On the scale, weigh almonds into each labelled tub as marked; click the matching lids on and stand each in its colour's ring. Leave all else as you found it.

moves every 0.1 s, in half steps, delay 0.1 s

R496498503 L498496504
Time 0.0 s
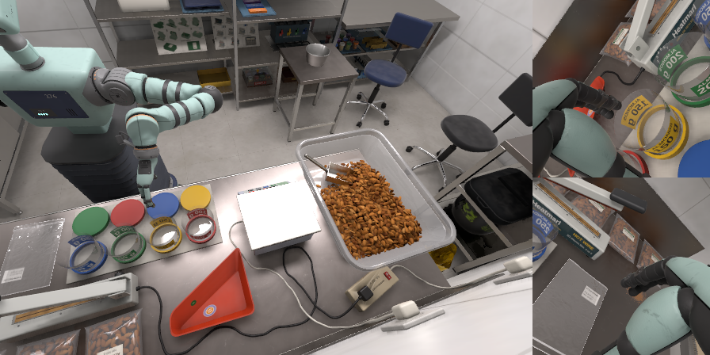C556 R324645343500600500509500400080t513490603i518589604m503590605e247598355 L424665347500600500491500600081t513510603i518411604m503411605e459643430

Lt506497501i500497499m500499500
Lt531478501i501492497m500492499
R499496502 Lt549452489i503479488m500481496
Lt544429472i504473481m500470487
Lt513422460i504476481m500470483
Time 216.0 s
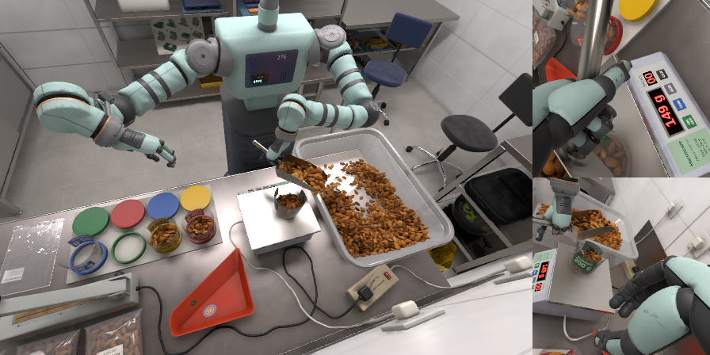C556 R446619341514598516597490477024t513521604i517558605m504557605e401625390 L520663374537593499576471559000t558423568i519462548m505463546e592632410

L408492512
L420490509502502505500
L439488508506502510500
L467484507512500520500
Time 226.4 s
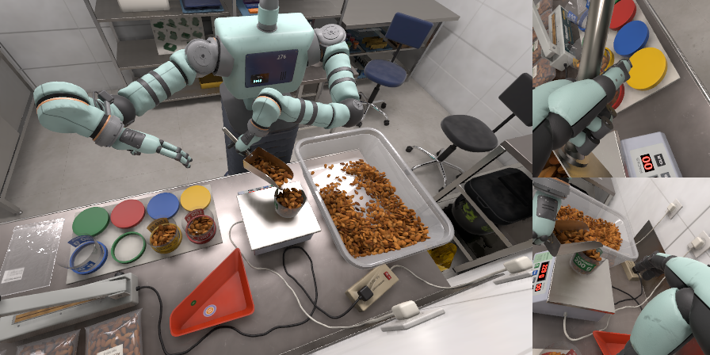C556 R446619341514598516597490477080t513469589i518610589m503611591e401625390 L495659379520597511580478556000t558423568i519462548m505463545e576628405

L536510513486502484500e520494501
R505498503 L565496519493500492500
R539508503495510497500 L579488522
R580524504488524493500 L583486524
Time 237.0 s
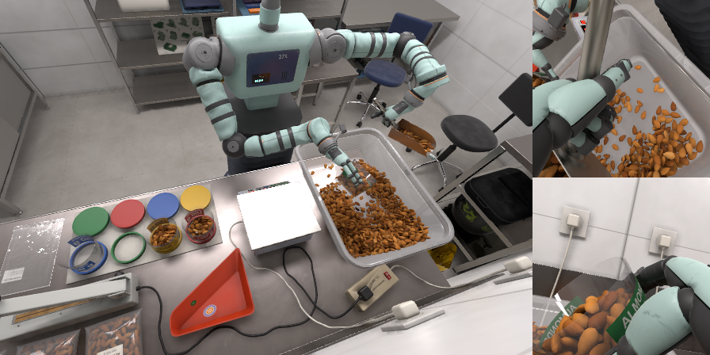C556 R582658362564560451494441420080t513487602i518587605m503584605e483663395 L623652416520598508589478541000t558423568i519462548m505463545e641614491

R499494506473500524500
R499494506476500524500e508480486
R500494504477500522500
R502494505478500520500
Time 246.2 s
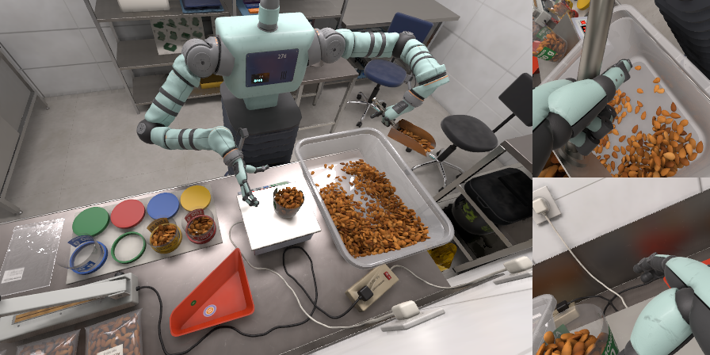C556 R509657349590538479478499402080t513471592i518608591m503608593e408662406 L622652416520598508589478541000t558423568i519462548m505463545e642614491

R492464494485488524500
R496478491481484526500
R496482491480484528500
R496484491482484529500
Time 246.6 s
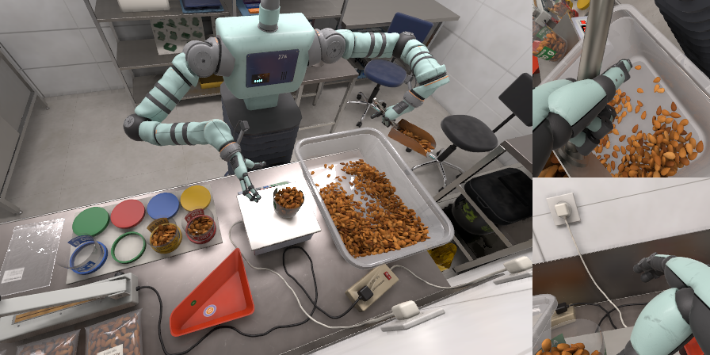C556 R508649348584552483490484402080t513471592i518608591m503608593e404650398 L623652416520598508589478541000t558423568i519462548m505463545e642614491

R498484490482484529500
R498484490480484528500
R498484492480484528500
R498484492482484529500
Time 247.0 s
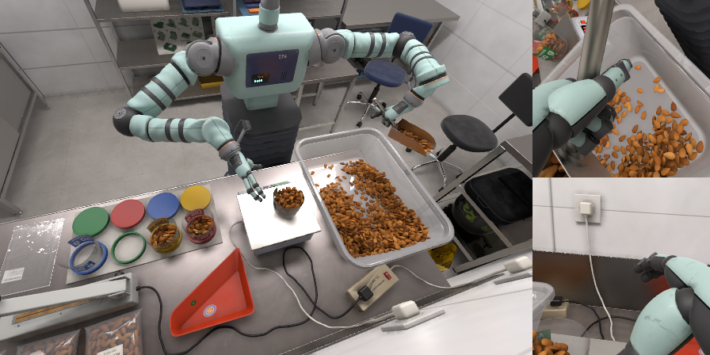C556 R508647345572567484507469405080t513471592i518608591m503608593e403639393 L623652416520598508589478541000t558423568i519462548m505463545e642614491

R498484492482484529500e499446481
R498484492483484527500
R498484492483484527500
R498486492480484528500
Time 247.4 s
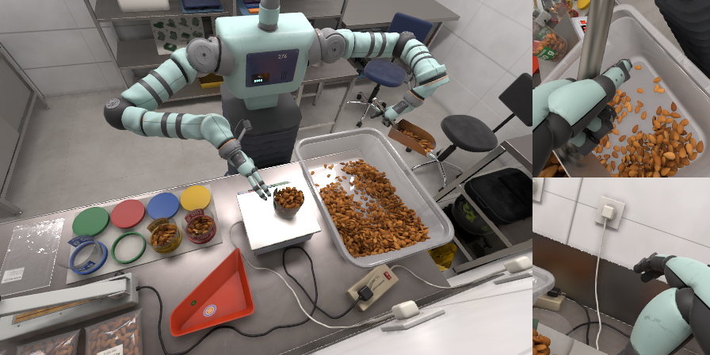C556 R507645343560578482523461411080t513471592i518608591m503608593e403628389 L623652416520598508589478541000t558423568i519462548m505463545e641614491

R498486492480484528500
R499484493482484529500
R498484495482484529500
R494484494483484527500
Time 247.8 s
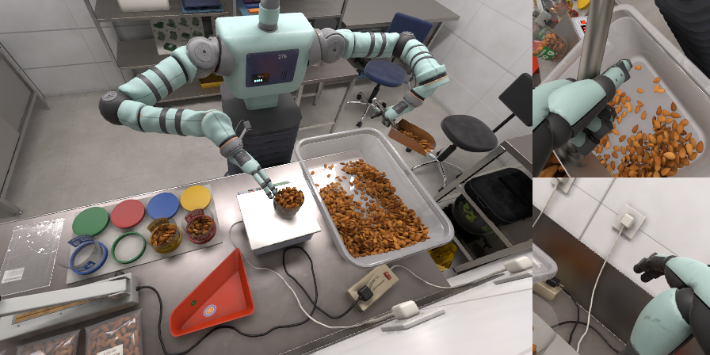C556 R507642341542587476546456422080t513471592i518608591m503608593e404620386 L623652416520598508589478541000t558423568i519462548m505463545e641614491

R482482495486482526500
R463478496492478523500
R435472499502474517500
R411466500510470512500
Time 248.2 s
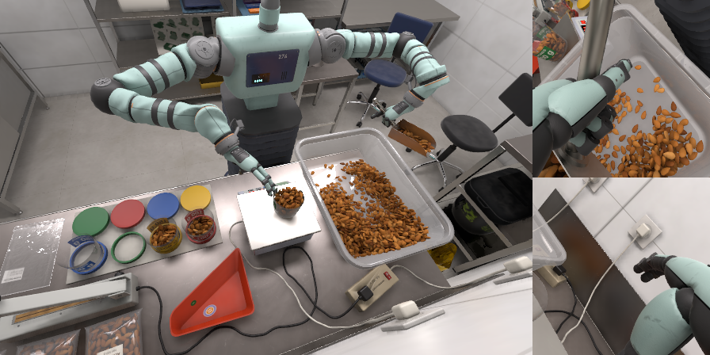C556 R502639339530591473562460433080t513471592i518608591m503608593e403611387 L623652416520598508589478541000t558423568i519462548m505463545e641614491

R397460502515470510500
R393458502518470509500
R393456502518468509500
R393458502518466509500
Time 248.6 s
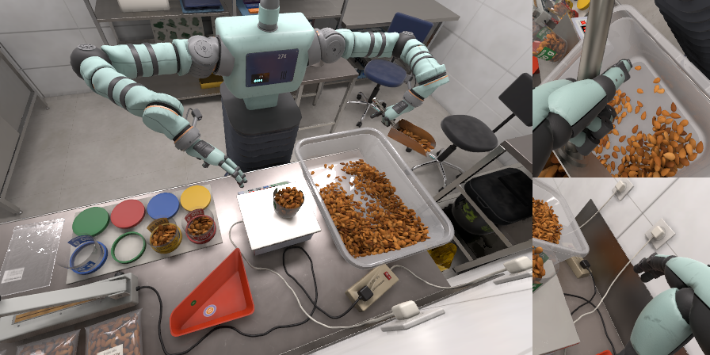C556 R478631340526596490581473448080t513471592i518608591m503608593e393598400 L622652416520598508589478541000t558423568i519462548m505463545e641614491

R394458503518466509500
R400460505519468508500
R413466506516472508500e503512490
R429472505513476509500e508550468
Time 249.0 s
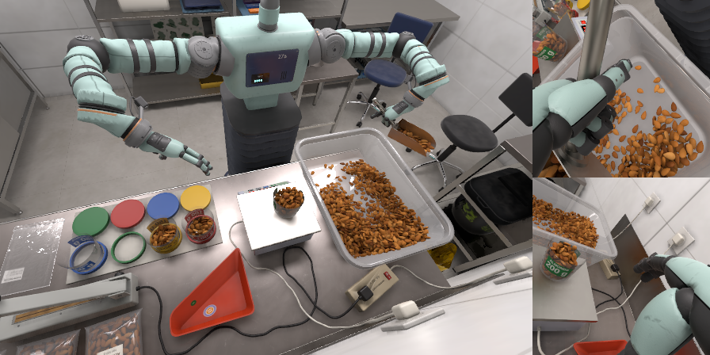C556 R456622340521598508593483466080t513471592i518608591m503608593e390595405 L622652416520598508589478541000t558423568i519462548m505463545e642614491

R439478504511480508500e514580453
R456490501507490504500e511564467
hold
R495502504
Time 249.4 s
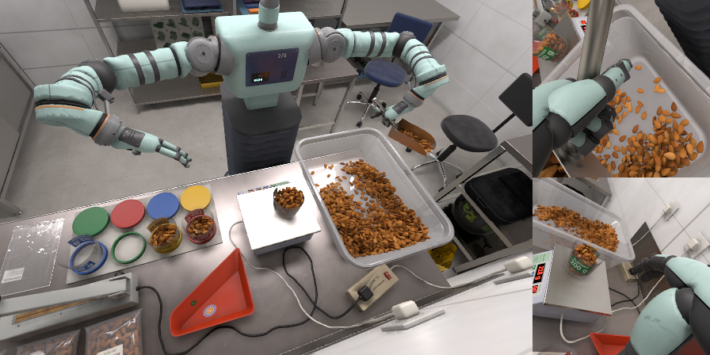C556 R446618341516597515596488476080t513471592i518608591m503608593e392606400 L622652416520598508589478541000t558423568i519462548m505463545e641614491

hold
R500498504
R501498503502498501500e506508489
R501498503501498503500e512528482
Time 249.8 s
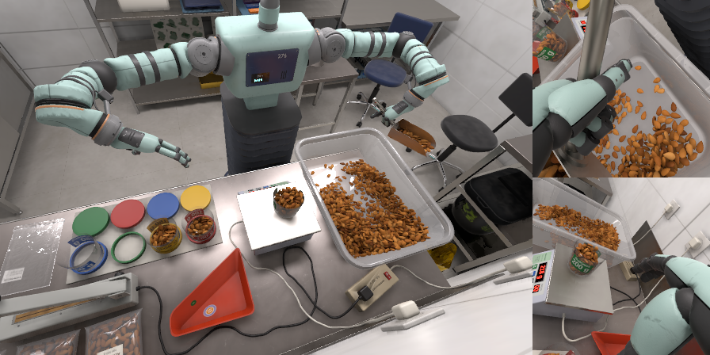C556 R446618341515598516596489476080t513471592i518608591m503608593e392607399 L622652416520598508589478541000t558423568i519462548m505463545e641614491

Re515542476
R496496500e514540482
hold
hold
